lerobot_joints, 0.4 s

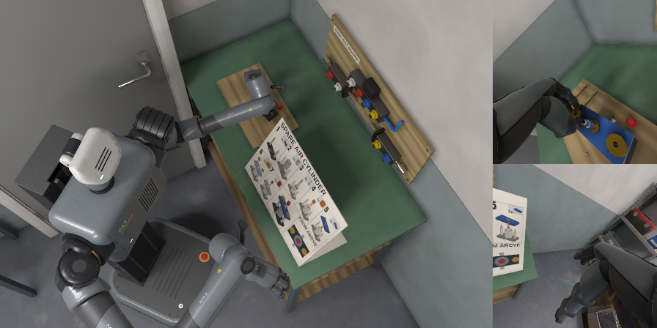R joints 72 47 -59 112 -130 89 -105, 505 2 295, 0 0 -100, 100 0 0, 96, tips 17 -13 122, 29 106 124, 6 107 125, -18 107 121. L joints -15 15 41 103 -16 -97 81, 182 667 108, 0 0 -100, 59 -81 0, 15, tips 17 -34 122, 25 -65 124, 6 -65 123, -13 -40 63. Torso joints 731. Camera 621 -265 1745, -20 35 -91, 91 41 -4
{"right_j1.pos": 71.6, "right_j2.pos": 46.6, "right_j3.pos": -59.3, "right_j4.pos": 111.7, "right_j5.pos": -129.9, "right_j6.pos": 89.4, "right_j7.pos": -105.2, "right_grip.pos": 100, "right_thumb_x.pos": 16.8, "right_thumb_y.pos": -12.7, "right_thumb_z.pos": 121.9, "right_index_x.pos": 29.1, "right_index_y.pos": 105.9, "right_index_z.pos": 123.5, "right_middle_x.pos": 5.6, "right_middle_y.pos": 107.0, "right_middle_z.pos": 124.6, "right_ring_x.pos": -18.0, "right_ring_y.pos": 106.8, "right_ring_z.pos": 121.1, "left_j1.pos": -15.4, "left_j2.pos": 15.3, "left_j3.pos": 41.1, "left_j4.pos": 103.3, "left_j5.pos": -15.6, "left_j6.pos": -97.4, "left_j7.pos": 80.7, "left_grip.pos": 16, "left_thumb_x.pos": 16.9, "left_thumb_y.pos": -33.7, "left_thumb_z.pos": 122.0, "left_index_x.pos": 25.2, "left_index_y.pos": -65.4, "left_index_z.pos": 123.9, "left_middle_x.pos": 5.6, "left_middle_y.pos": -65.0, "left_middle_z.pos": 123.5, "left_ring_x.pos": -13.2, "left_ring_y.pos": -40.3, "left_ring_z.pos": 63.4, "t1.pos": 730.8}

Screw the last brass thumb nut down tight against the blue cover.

{"right_j1.pos": 71.6, "right_j2.pos": 46.5, "right_j3.pos": -59.4, "right_j4.pos": 111.7, "right_j5.pos": -129.9, "right_j6.pos": 89.4, "right_j7.pos": -105.2, "right_grip.pos": 100, "right_thumb_x.pos": 16.8, "right_thumb_y.pos": -12.7, "right_thumb_z.pos": 121.9, "right_index_x.pos": 29.1, "right_index_y.pos": 105.9, "right_index_z.pos": 123.5, "right_middle_x.pos": 5.6, "right_middle_y.pos": 107.0, "right_middle_z.pos": 124.6, "right_ring_x.pos": -18.0, "right_ring_y.pos": 106.8, "right_ring_z.pos": 121.1, "left_j1.pos": -30.0, "left_j2.pos": 14.9, "left_j3.pos": 39.2, "left_j4.pos": 112.9, "left_j5.pos": -0.3, "left_j6.pos": -76.9, "left_j7.pos": 56.9, "left_grip.pos": 0, "left_thumb_x.pos": 20.1, "left_thumb_y.pos": -54.8, "left_thumb_z.pos": 113.1, "left_index_x.pos": 24.2, "left_index_y.pos": -52.5, "left_index_z.pos": 120.0, "left_middle_x.pos": 5.6, "left_middle_y.pos": -52.0, "left_middle_z.pos": 118.5, "left_ring_x.pos": -13.2, "left_ring_y.pos": -40.4, "left_ring_z.pos": 59.3, "t1.pos": 731.2}
